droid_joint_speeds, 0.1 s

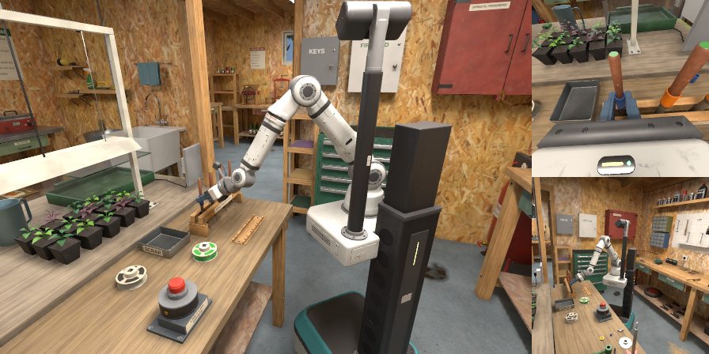R joints -75 35 115 44 -35 156, 315 602 929, 59 63 -50, 73 -68 0, 17. Torso joints 466. Base. Camera -722 744 1401, 87 -36 -35, -38 -92 -1

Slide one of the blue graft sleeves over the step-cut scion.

[0.00, 0.05, -0.01, -0.03, -0.02, 0.03, 1.00, 0.000, 0.000, 0.000, 0.00]
